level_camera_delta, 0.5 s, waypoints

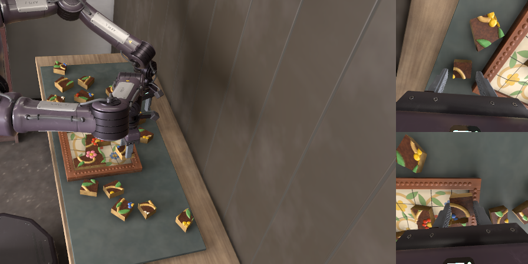R -43 1157 1122, 0 100 0, 42 0 -91, 46. L -14 1181 1358, 0 100 0, -76 0 -65, 59. Base. Camera 1245, 12 67 73, 98 -18 0

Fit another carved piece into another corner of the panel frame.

R496507507500512499490 L499501500500500500500 B500500500
